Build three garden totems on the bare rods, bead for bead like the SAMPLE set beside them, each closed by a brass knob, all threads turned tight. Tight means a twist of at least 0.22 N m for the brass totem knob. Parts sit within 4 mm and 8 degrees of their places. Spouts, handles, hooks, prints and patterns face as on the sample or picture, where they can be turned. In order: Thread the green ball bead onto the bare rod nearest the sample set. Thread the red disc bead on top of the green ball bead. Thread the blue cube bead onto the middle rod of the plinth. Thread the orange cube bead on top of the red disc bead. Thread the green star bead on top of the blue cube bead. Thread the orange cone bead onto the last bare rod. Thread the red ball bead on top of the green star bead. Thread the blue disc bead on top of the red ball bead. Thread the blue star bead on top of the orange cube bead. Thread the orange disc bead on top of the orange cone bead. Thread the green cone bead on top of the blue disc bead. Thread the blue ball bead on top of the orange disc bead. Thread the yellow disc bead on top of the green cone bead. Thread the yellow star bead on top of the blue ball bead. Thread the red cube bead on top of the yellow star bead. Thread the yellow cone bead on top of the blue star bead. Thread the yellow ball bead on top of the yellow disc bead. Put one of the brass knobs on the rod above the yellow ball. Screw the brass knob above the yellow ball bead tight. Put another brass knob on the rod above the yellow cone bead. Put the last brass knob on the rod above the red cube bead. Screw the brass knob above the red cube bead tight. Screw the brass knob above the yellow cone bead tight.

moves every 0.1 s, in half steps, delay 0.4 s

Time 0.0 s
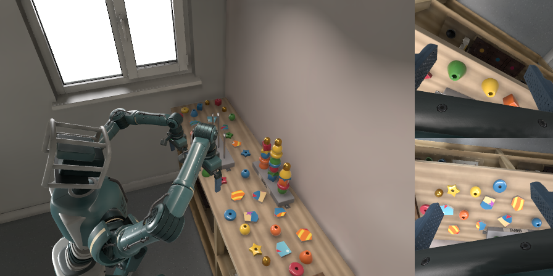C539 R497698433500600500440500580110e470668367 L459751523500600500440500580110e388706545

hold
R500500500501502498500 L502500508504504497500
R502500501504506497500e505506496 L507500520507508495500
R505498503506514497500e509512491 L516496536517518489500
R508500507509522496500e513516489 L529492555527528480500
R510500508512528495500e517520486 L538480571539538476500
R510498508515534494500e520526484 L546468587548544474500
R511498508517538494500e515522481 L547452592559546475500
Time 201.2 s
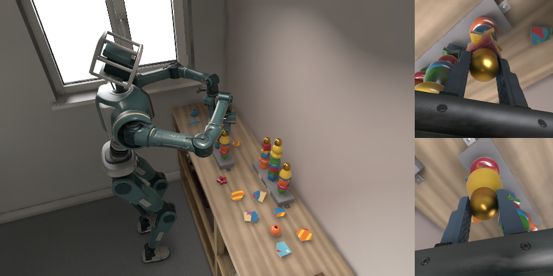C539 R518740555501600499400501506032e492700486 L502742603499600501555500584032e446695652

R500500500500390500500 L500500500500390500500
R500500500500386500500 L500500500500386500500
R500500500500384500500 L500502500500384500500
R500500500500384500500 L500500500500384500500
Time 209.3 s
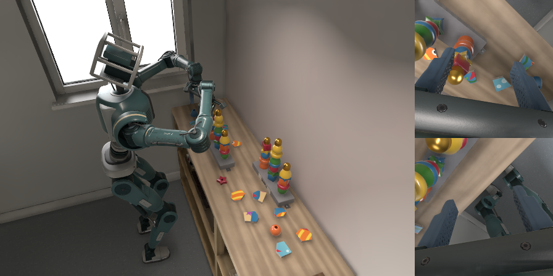C539 R497720548500600499473500404070e488685476 L480722595499600500430499571070e440679657

hold
hold
hold
hold
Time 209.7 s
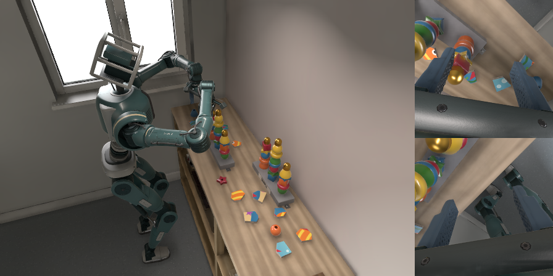C539 R497720548500600499473500404070e488685476 L480722595499600500430499571070e440679657

done
